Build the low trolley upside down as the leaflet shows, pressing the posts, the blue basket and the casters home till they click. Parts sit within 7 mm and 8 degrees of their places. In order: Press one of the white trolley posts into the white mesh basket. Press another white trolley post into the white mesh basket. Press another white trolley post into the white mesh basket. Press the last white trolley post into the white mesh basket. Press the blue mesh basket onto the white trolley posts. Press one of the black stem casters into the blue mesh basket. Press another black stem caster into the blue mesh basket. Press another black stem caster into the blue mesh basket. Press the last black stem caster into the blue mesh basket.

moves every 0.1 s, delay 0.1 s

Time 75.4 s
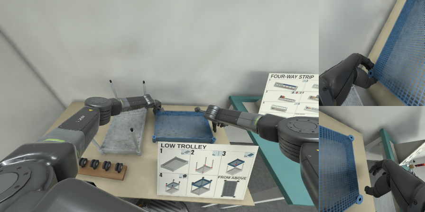C545 R589658354520596479573499568044t515517624i524577625m506576625r490540566l479539560e589570285 L490671403489599507445500417017t514471624i525440626m506438625r490459557l478459551e434586328 E519545

Lt503486496i498507498m500507498r500498499
hold
hold
R494501486502507502500t500505500i500495500m500495500 Lt503484495i498508497m499508497
R488505474504514503500 Lt503482495i498509497
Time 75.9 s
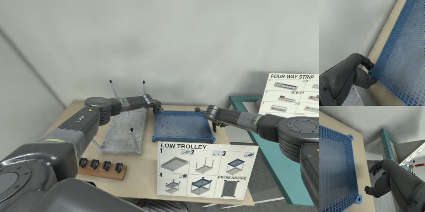C545 R589659353519596479575499566042t515518624i524576625m506575625r490540566l479539560e589569285 L489671403489599507445500417018t515471624i524440626m506437625r490457556l478458551e434586328 E519545

R484513465505519504500i500495500 Lt503480494i498510497m499509496
R485520466505519504500t500504499m500498499 Lt504479493
R489525476503513503500t500501500m500499500 Li498510496m500510496
R496525489501506501500t500504499i500497499m500497499
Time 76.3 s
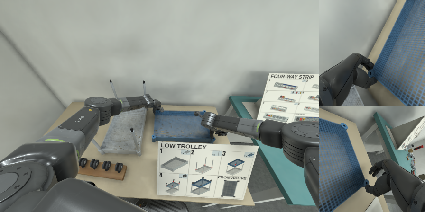C545 R583666341510598482588500547032t515523624i524571625m506571625r490540566l479539560e591573283 L489671403489599507445500417017t514471624i524440626m506438625r490457556l478458551e434586328 E519545

R499518497t500509498i500495499m500495499r500500497l500500498
R500509499t500499500i500501500m500501500r501500500l500499500
R500503500i500502501r500500501l500500501
R501500499t500494502l500500501
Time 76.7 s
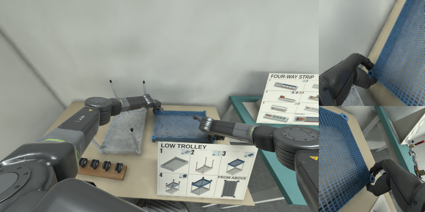C545 R582671341510598482589500546027t515527623i524569625m506569624r490540565l479539559e589577283 L490671403489599507445500417017t514471624i523440625m507438625r490457556l478458551e434586328 E519545

R500499499t500498501
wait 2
Rt500506500i500494500m500496501
R500499499500500501500
Rt500506500i500494500m500495500
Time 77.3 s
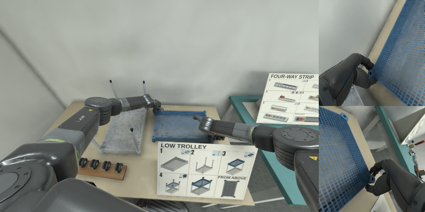C545 R582671341509598482589500546026t515527625i524566626m506568626r490540566l479539560e589577283 L489671403489599507445500417017t514471624i523440625m507438625r490457556l478458551e434586328 E519545

Rt500505500i500494500m500494500
Rt500500499i500494500m500494500
Ri500499500m500495500
Ri500500499m500494500 Lt505479493i499510497
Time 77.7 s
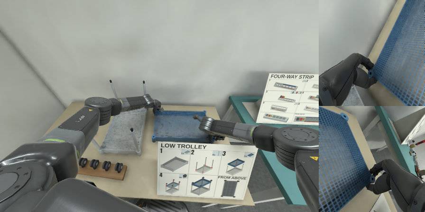C545 R582671341509598482589501546021t515527625i524563627m506563626r490540566l479539560e589577283 L489671403489599507445500417017t514471624i523440625m507438625r490457556l478458551e434586328 E519545

Rt500501500i499496499m500499499
Rt500509499i499492498m500497498r500500499l500500499
Rt501513497i499490498m500496497r500500497l501500497
Rt501514496i499490497m500494497
R500496499t501514496r500500497 L501496498
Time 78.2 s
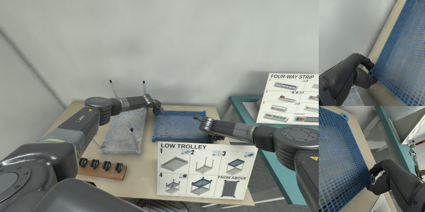C545 R582671341509598481589501546018t515528624i524562626m506561625r490540564l479539558e589577283 L489671403489599507445500417017t515471624i524440626m507438625r490457556l478458551e434586328 E519545

R500482499r500500497l501500497 L501482498
R500465499t501515496i498489497m500493498 L501465498
R501447499t501517495i497488496m500492497r500500497 L501447498
R501438498t501519494m500491496r500500497l500500498 L501438497e480468506
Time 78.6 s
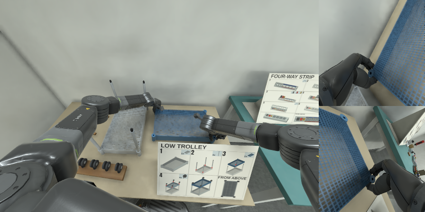C545 R582665341509598481589501546017t515529624i525562626m506561625r490540561l479539555e592573282 L489665403489599507445500417017t515470624i524440626m507437625r490457556l478458551e431583328 E519545

R501431498i497488496l500500498 L502430497e482464506
R501427498r500501497l500501498 L502426497e483462504
R502426498 L502426495t506479493m499511495
R503425497500499500500 L502425494500499501500
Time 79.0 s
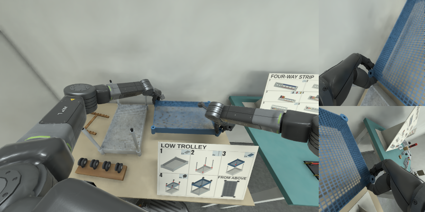C545 R583637340509598482589500546017t515529624i524562626m506560625r490540558l479540552e600554279 L490637403489599508445501416017t515470624i524440626m507437625r490457556l478458551e421567330 E519545

R507426498500497500500r500501499l500501499 L502425487500497500500
R512428498499494500500 L503427479500494500500e490467499
R518433499499491500500 L503433467499491500500e487468496
R522438500500488500500r499501499l500501499 L504438459499488500500e490469496
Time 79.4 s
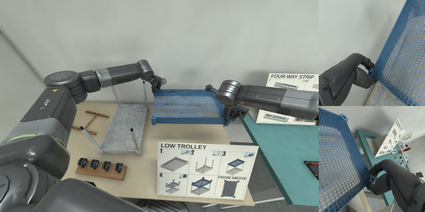C545 R586610340510598482586500551017t515529624i524562626m506560625r490541557l479541551e606539272 L490610397489599508449501414017t515470624i524440626m506438625r490457556l478458551e416555329 E519545

R525446502500486500500 L504446452499486500500
R525453503500486500500 L506453452500485500500
R519465503500488500500 L505465460500488500500
R513476502500491500500 L505476472499492500500
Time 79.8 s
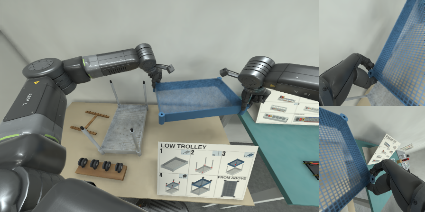C545 R595592341513598484578500563017t515529624i524562626m506560625r490542556l478542551e610532265 L491593382488599506463501407017t515470624i524440626m506438625r490457556l478458551e413548329 E519545

R506487502 L503487484499495501500
R502492501500498500500 L502492492
hold
hold
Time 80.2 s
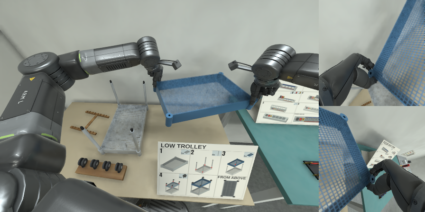C545 R598586342514598485572500569017t515529624i524562626m506560625r490542556l478542551e612530262 L492586375487599505471501404017t515470624i524440626m506438625r490457556l478458551e414545328 E519545

R499498499
hold
hold
B500500502
B500500510
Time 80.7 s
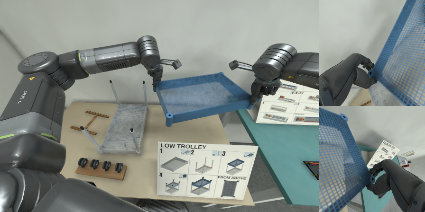C545 R598586342514598485572500569017t515529624i524562626m506560625r490542556l478542551e612530262 L492586375487599505471500404017t515470624i524440626m506438625r490457556l478458551e414545328 E519545

B500500521
B500500532
B499500541
B499500551
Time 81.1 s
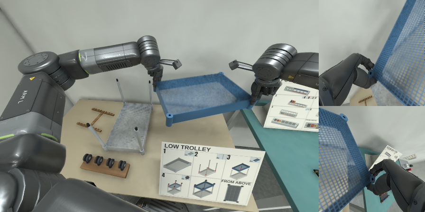C545 R598586342514598485572500569017t515529624i524562626m506560625r490542556l478542551e611530262 L492586375486599504471500404017t515470624i524440626m506438625r490457556l478458551e414545328 E519545

B499501560
B499501568
B499500573
B499500577
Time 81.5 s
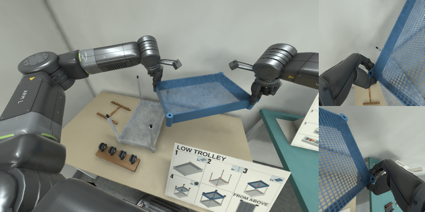C545 R598586342514598485572500569017t515529624i524562626m506560625r490542556l478542551e612530262 L492586375487599504471500404017t515470624i524440626m506438625r490457556l478458551e414545328 E519545

B499500581
B499500582
B499500581
B499501579
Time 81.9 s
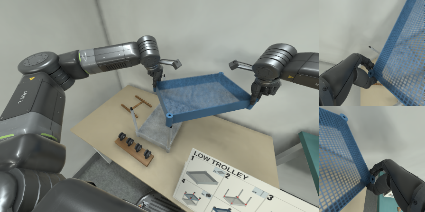C545 R598586342514598485572500569017t515529624i524562626m506560625r490542556l478542551e612530262 L492586375487599504471500404017t515470624i524440626m506438625r490457556l478458551e414545328 E519545

Lt507479493 B499501576
B499501571
B499500565
B499500557
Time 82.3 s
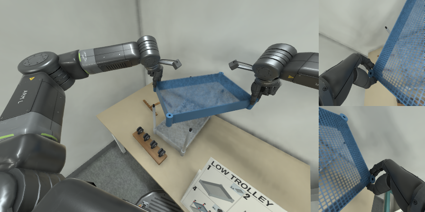C545 R598586342514598484572500569017t515529624i524562626m506560625r490542556l478542551e612530262 L492586375487599504471500404017t515470624i524440626m506438625r490457556l478458551e414545328 E519545

B499500549
B499500538
B500500528
B500500518
